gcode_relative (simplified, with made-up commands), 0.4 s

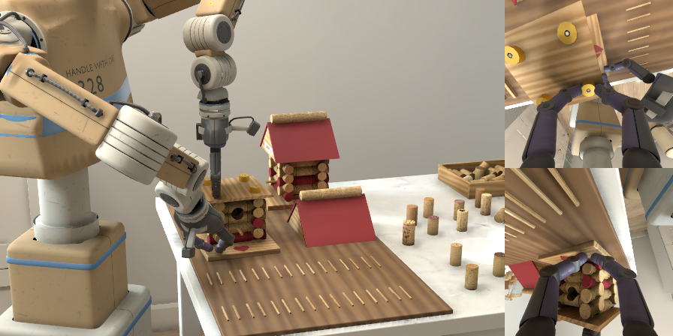R 292 36 36, 6 66 -75, -100 8 0, 4, tips 0 -10 146, 0 10 146. L 288 85 140, 0 0 -100, 24 -97 0, 15, tips 0 15 145, 0 -16 146. Base. Camera 706 -1444 658, -21 93 -29, 98 22 -1

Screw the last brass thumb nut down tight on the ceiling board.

T1 G91 G1 X0.0 Y0.0 Z0.0 A0.0 B0.0 C0.0 S5.8
T1 M100 (index) 0.0 -1.5 -0.1
T2 G91 G1 X-0.1 Y0.0 Z0.0 A0.0 B0.1 C-10.5 S0.4
